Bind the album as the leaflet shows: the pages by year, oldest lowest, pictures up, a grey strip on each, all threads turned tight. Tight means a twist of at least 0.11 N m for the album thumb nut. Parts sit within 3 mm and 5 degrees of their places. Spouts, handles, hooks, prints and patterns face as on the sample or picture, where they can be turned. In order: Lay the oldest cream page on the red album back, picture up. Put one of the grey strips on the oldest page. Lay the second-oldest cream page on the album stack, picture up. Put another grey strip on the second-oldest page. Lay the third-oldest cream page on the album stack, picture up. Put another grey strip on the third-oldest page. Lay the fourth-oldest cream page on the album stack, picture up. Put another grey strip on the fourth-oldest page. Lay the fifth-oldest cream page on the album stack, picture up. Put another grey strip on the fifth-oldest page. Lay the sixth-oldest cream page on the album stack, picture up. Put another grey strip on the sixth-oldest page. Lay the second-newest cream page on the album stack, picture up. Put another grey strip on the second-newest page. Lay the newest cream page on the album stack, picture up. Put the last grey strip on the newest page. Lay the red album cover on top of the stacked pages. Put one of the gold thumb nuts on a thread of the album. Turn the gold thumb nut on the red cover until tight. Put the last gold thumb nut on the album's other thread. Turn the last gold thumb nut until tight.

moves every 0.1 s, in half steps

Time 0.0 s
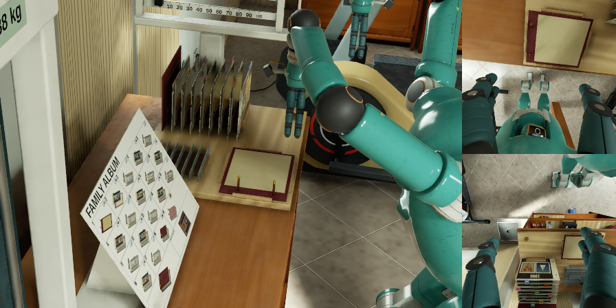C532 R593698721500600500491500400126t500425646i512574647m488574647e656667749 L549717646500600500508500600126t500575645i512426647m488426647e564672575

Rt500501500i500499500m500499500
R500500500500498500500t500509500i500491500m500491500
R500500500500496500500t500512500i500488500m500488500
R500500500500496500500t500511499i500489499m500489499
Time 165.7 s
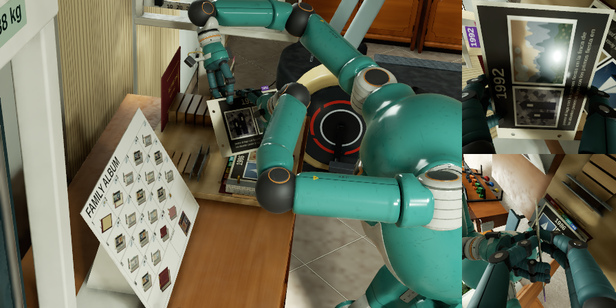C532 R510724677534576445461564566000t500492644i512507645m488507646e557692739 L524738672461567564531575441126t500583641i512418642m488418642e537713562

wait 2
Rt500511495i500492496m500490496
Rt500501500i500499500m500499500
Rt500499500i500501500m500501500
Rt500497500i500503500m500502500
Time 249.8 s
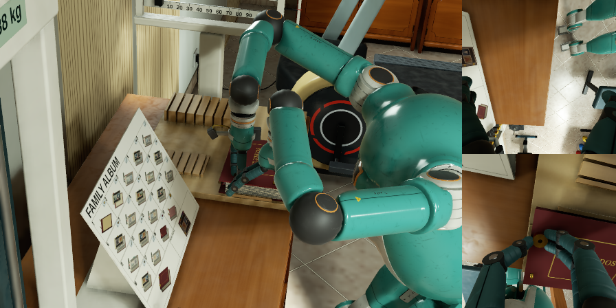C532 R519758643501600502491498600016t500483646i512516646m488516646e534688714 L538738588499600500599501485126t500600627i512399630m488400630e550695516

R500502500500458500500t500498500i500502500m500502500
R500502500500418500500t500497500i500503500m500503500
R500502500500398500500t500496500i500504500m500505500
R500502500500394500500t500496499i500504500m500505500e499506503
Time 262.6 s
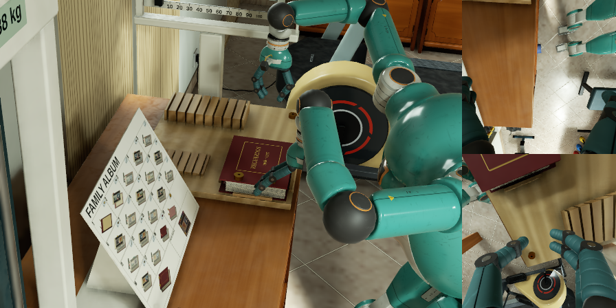C532 R542742723499600501408499539034t500474645i512525647m488525646e609689754 L553738590499600500599501485126t500600627i512399630m488400630e565695518

R530512543501468502500
R535512550500464500500
R538514555500464500500
R541518556501464502500
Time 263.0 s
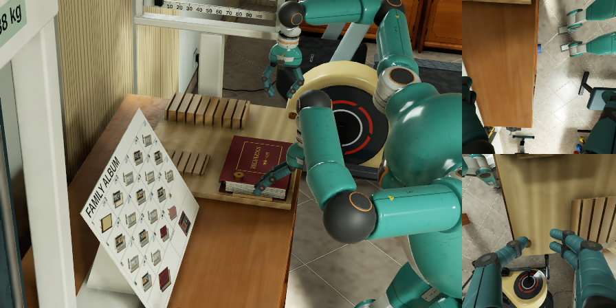C532 R550745733498600500401498515034t500474645i512525647m488525646e622689754 L553738590499600500599501485126t500600627i512399630m488400630e565695518

R541524558501464502500e562514496
R542530556502464499500e555516495
R534544542501468497500e540510495
R527554525501476497500e524504496
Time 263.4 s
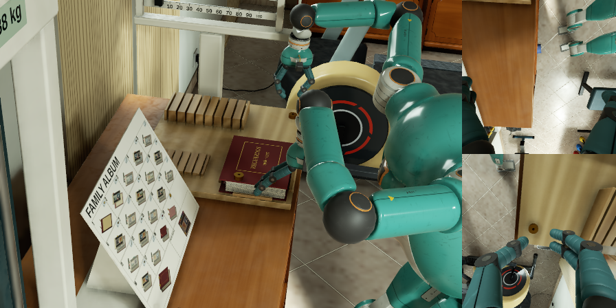C532 R559752744499600500401498489034t500474645i512525647m488525646e633692753 L553738591499600500599501485126t500600627i512399630m488400630e565696518

R518548512501484497500e514502498
R510534502501490497500
R503518501
hold
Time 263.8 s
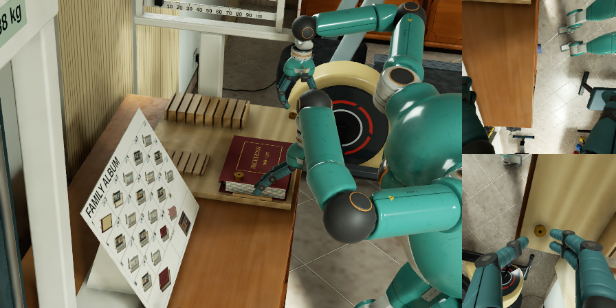C532 R561760745500600500402500480034t500474645i512525647m488525646e635692753 L553738590499600500599501486126t500600627i512399630m488400630e565695518

hold
hold
R498510496
R498522495
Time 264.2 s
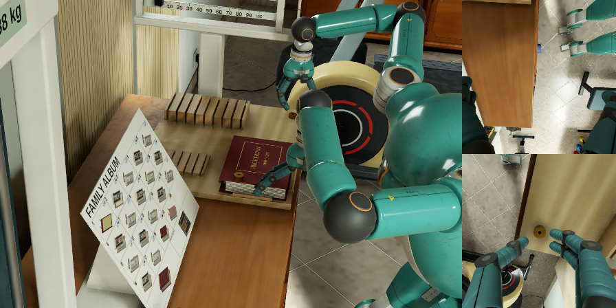C532 R561761745500600500402500481034t500474645i512525647m488525646e634692753 L553738590499600500599501485126t500600627i512399630m488400630e565695518

R498526496
R498526496501500502500
R499522498
R500516500
